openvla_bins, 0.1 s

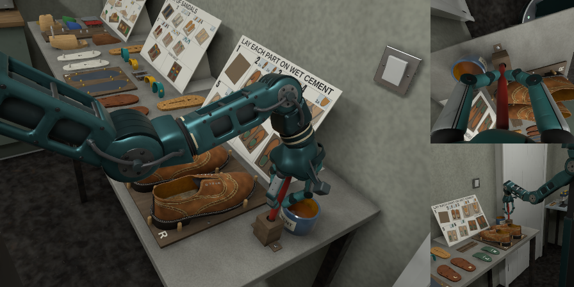R 134 118 715, -18 80 58, -96 -28 9, 9, tips 0 -13 152, 11 6 151, -11 7 151. Base. Camera 1521, 9 -81 -59

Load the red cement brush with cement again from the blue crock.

129 123 124 128 128 128 28 128 128 128 128 128 128 128 128 128 128 128 128
